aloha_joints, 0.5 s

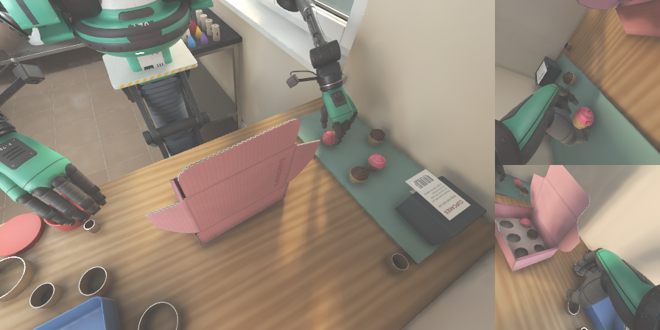R joints 42 60 -26 115 69 -69 6, 508 -222 1050, 11 6 -99, 84 53 13, 40, tips 15 19 124, 21 74 126, 4 74 125, -13 75 122, -28 77 109. L joints 34 75 -41 106 52 -52 22, 509 389 905, 2 18 -98, -99 16 1, 37, tips 15 -11 124, 15 -82 125, 6 -43 74, -10 -40 66, -22 -39 59. Torso joints 295. Base. Camera 807 -61 1397, -52 28 -81, 48 88 0
[0.596, 1.307, -0.722, 1.842, 0.903, -0.905, 0.376, 0.39, 0.015, -0.011, 0.124, 0.015, -0.082, 0.125, 0.006, -0.043, 0.074, -0.010, -0.040, 0.066, -0.022, -0.039, 0.059, 0.739, 1.054, -0.462, 2.012, 1.211, -1.200, 0.106, 0.42, 0.015, 0.019, 0.124, 0.021, 0.074, 0.126, 0.004, 0.074, 0.125, -0.013, 0.075, 0.122, -0.028, 0.077, 0.109, 0.295, 0.000, 0.000, 0.000]

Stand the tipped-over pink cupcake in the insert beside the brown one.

[0.624, 1.140, -0.841, 1.970, 0.296, -1.252, 0.502, 0.38, 0.015, -0.011, 0.124, 0.015, -0.082, 0.125, 0.006, -0.043, 0.074, -0.010, -0.041, 0.066, -0.021, -0.039, 0.059, 0.738, 1.055, -0.462, 2.013, 1.211, -1.199, 0.106, 0.42, 0.015, 0.020, 0.124, 0.021, 0.073, 0.125, 0.004, 0.074, 0.125, -0.013, 0.075, 0.122, -0.028, 0.077, 0.109, 0.295, 0.000, 0.000, 0.000]
